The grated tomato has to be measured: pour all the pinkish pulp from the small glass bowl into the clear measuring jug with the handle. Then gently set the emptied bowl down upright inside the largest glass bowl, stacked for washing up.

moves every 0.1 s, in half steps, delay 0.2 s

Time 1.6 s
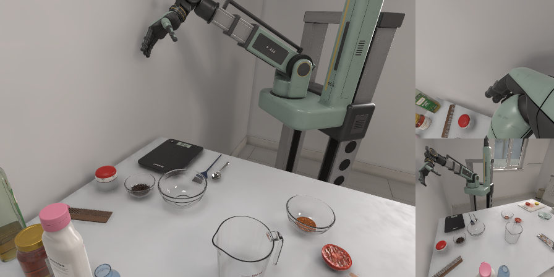C527 R459527470509559420408535516096t515488623i521606624m504606625r487607622e504501512

hold
R500502494501498501500
R502506486500496503500
R506512470500490508500t500502501i500499500m500499500r500498500
R513520452500484514500t500507502i500496501m500498500r500496500
R519528430502476521500t500503501i500497501m500497500r500497500
R527536410503468525500t500502501i500498501m500499500r500500499
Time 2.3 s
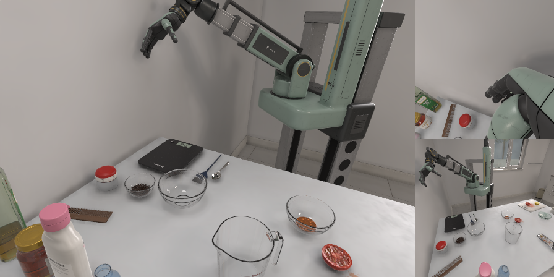C527 R460529466510559420406531511096t515490624i521604625m504606625r488605622e504503510

R538546393502462530500t500502500i500497500m500497500r500498500
R548552380504456534500t500501500i500498500m500499500r500496500
R558558375502454538500t500512502i500493501m500496500r500494500
R566558375504452540500t500501500i500499500m500498500r500498500
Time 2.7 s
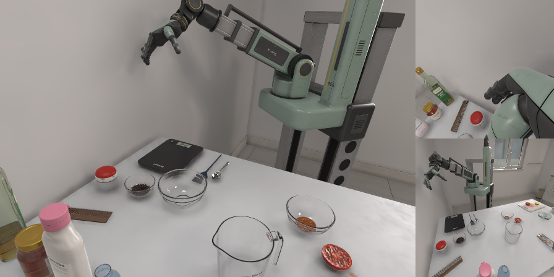C527 R466536449516563424402516492092t515494625i521600625m504603625r488602621e508512500

R575560378502452538500t500503500i500496500m500495500r500497500
R583560383502452538500t500499499i500497499m500495500r500496500
R591562390502452538500t500502499m500495500r500494500
R596564396502454538500t500503500i500496500m500495500r500495500
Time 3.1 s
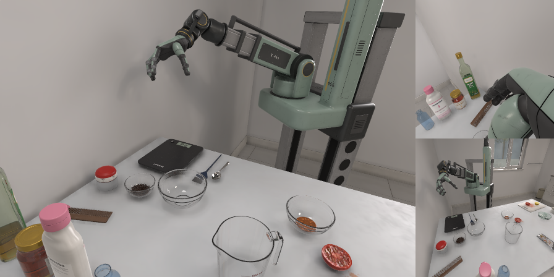C527 R479546429522569431406494465083t515498625i521595626m504598625r488597621e514522487

R602564404502454538500t500504500i500495500m500495500r500494500
R608566410504454537500t500504500i500495500m500495500
R614568418504452537500i500495500m500495500r500495500
R617568423504452537500t500503500i500496500m500495500
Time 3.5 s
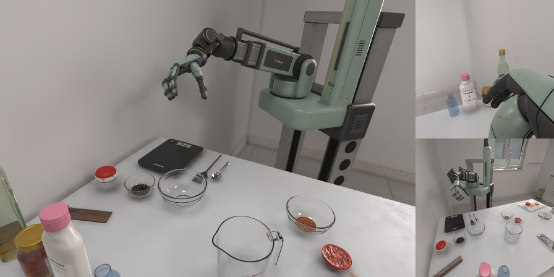C527 R496557412523575438422476442074t515502625i521590625m504592625r488590621e523533476

R621570433504452537500t500504500i500495500m500495500r500495500
R623570440502454538500m500495500
R629572449502454538500t500504500i500495500m500495500r500495500
R630574456502452538500t500504500m500495500r500496500
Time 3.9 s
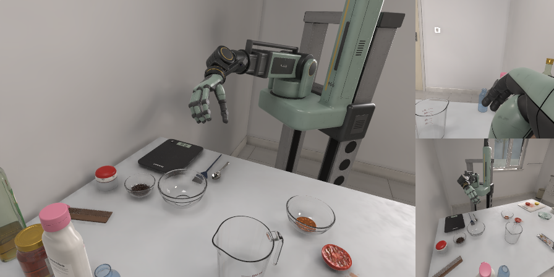C527 R513568402522581445444465425065t515506625i521585625m504587625r488586621e533542468

R633574464504452537500t500504500i500495500m500495500r500495500
R632576471504452537500t500504500i500496500m500495500
R630574480504454537500t500504500i500495500m500495500r500496500
R621570486504456534500t500504500m500496500r500497500
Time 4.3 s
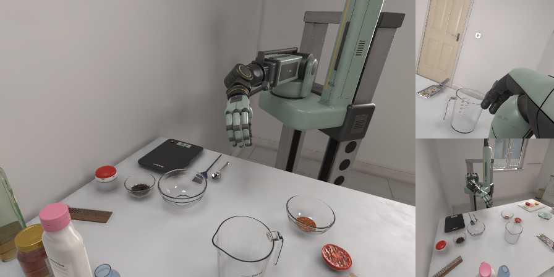C527 R535580394517586452475457413055t515510625i521580625m504581625r488580621e546551463

R607562492505460530500t500504500i500497500m500496500r500496500
R589552496502466524500t500504500i500498500
R568538498502474518500t500505500
R547526500502482513500t500503500i500498500
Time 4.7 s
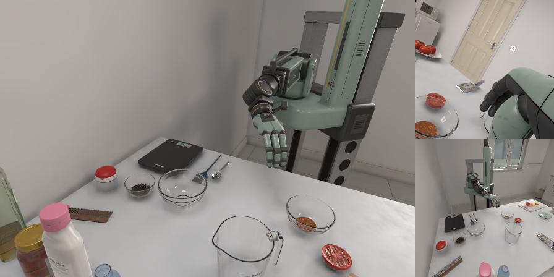C527 R554592392511590458505457410046t515515625i521576625m504575625r488576621e557557460

R527514501502490507500t500510498i500494499m500497499
Rt500501500i501500500m499500500
Ri500501500m500501500
R499500501m500501501
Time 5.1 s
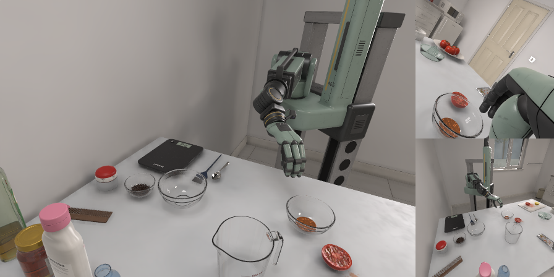C527 R562597392508591459517458411036t515522624i521572625m504573625r488575621e561559459

Rt500499500
Rr500499500
R500502500
R503506497m500499499r499500500
R508518491t500502500r500498500
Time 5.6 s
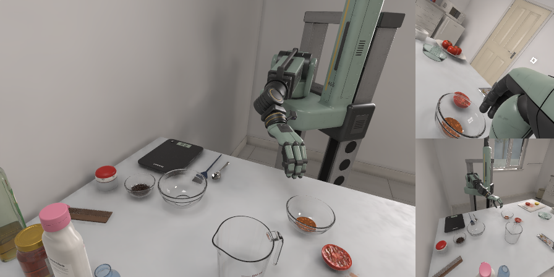C527 R563597392508591459518458411039t515520624i521574625m504574626r488575621e561559459

R514530485t500506499i500497500m500498499r500497500
R518540481t500501500i500499500m500499500r500499500
R519548480t500501500m500500501r500497500
R518548478t500509498i500495499m500497499r500497500
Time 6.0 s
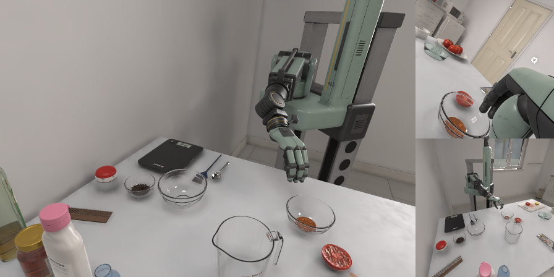C527 R565603389508591459518458411034t515523624i521572625m504572625r487573621e562563457

R515548478t500500501i500499500m500499500r500499500
R509540481t500502500i500496500m500496500r500497500
R505532486t500501500i500499500m500499500
R503522491t501513497i500493499m500496499
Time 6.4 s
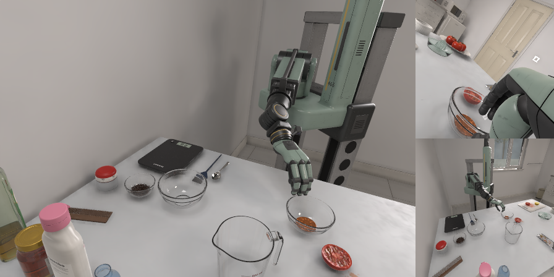C527 R568610386508591459518458411030t515525624i521570625m504571625r487570621e564569453

R500514494t500501500i500499500m500498500
R500508497t500502500i500499500m500499500
Rt500508498i500495499m500497500
Rt500498501i500501501m500501501
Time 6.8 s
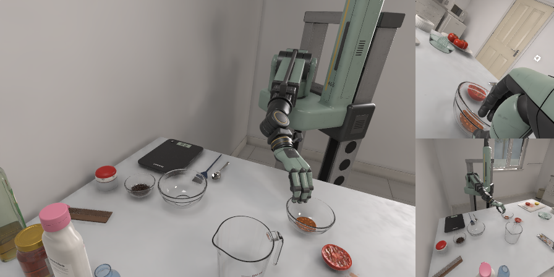C527 R568614385508591459518458411022t515530623i521567625m504568625r488568621e564572452

Rt499495501i500503501
Rt499495502i500501501m500498501r500497500
Rt500502501i500496500m500495500r500496500
Rm500494500r500496500
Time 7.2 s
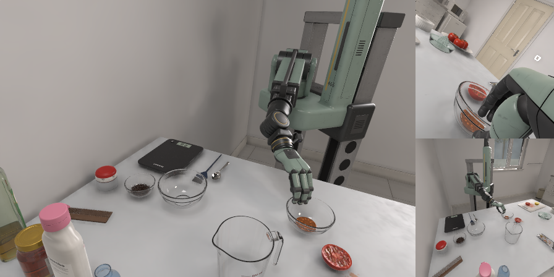C527 R568614385508591459518458411022t515529624i521566625m504567626r488567621e564572452

Rt500504500i500495500m500494500r500496500
Rt500505500i500495500m500495500r500496500
Ri500495500m500494500r500496500
Rt500504500i500495500m500494500r500495500
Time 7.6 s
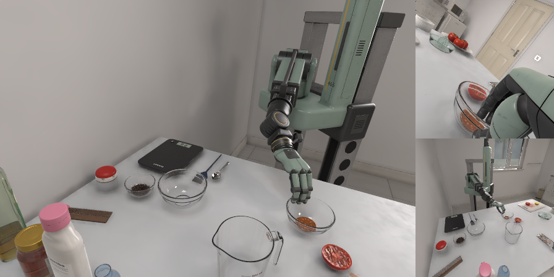C527 R568614385508591459518458411010t515535624i521560625m504559626r487562621e564572452

Rt500505500i500495500m500494500r500500501
Rt500499500i500495500m500494500r500501500
Rt500499500i500495500
Rt500510497i500495498m500497498r500498499
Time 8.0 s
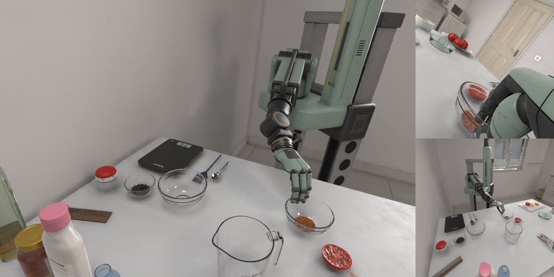C527 R568614385508591459518458411003t515536625i521555626m504553626r487561622e564572452

Rt502527489i499489495m500495496r500496499
Rt505539480i499483491m501491494r501495498
Rt504530485i499485492m501491495
Rt503526488
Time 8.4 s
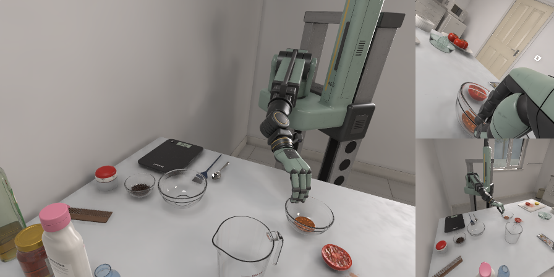C527 R568614385508591459518458411000t516541623i518554625m504553625r488558621e564572452

Ri501482492r500499500
Rr499500500
Rt501525488
Rt502524489r500499500
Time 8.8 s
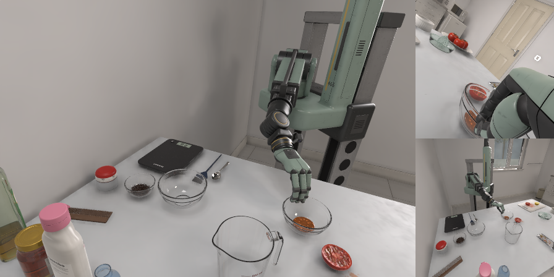C527 R568614385508591459518458411000t516541623i516555625m504552625r488557620e564572452

hold
hold
hold
R496496502
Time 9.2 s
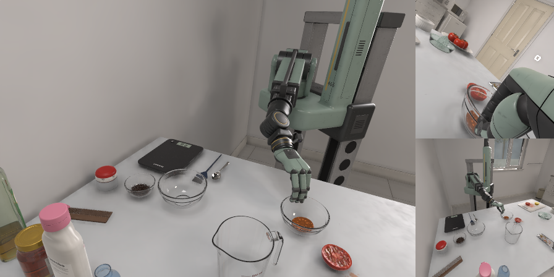C527 R568614385508591459518458411000t516541624i517555625m504552625r488556620e564572452

hold
Rt501524488i503481491m500492496r500499500
hold
hold
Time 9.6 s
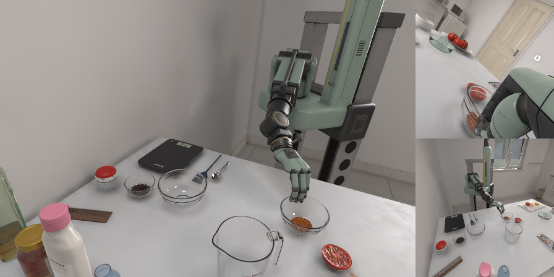C527 R568613385508591459518458411000t516541624i517555625m504552625r488556620e564572452

R499490501t499525488i500483492r500498500
R499482501
R494466500
R489452497499502501500m501492496r500496498
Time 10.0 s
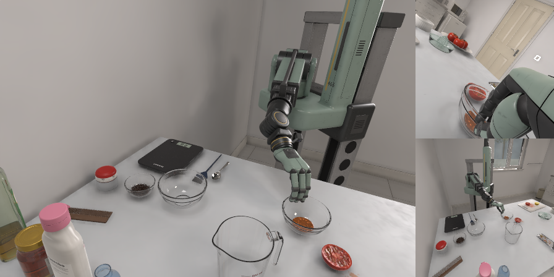C527 R568613385508591459518459411000t516541624i521554625m504552625r488557621e564571452

R474436492499506504500
R459424486499512507500t499528486i499481491m501491495r500495498
R439418478500518508500t500532484i499479490m501490495
R423414471500522511500t501535481i499477488m501489494r501495498
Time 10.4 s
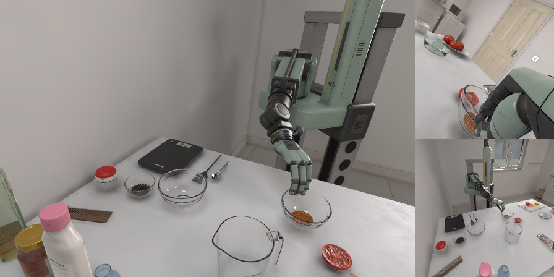C527 R565604383505591459516459410000t516541624i520555625m504552625r487556621e563564451

R413414467502524513500t501534481i501475487m500489494r501495498
R407414464500526514500
R406418463500528514500
R403422460499528516500
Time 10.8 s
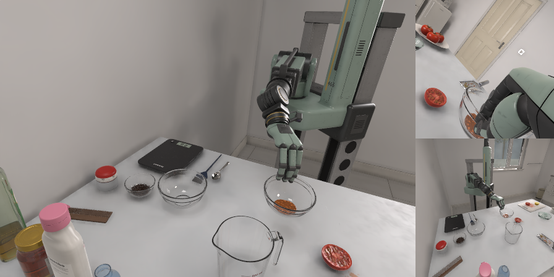C527 R551590378494592461507461408000t517542623i520555625m503552625r488555621e558553446

R400432457500528517500
R396446456500530517500
R390466453500532517500t499533481i499475487m502490495
R388480452499532518500
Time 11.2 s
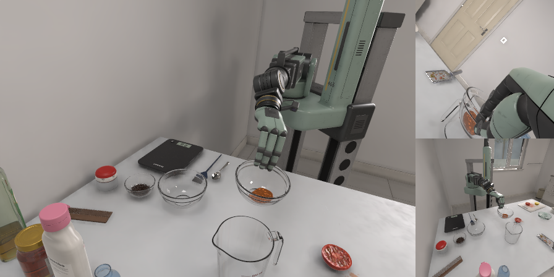C527 R532577370478591464494462408000t517542623i520555625m503552625r488554621e552543438

R393492453500530517500
R404500459500526517500
R427502469502520513500
R450502480500514508500t498533482r501494497
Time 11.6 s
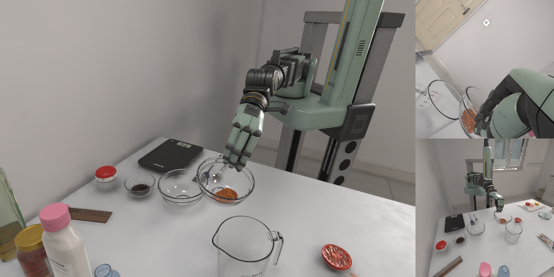C527 R514576362464588469482461410000t517542623i521555626m503552625r488555621e545542428

R474500489500508506500
R487500496
hold
hold
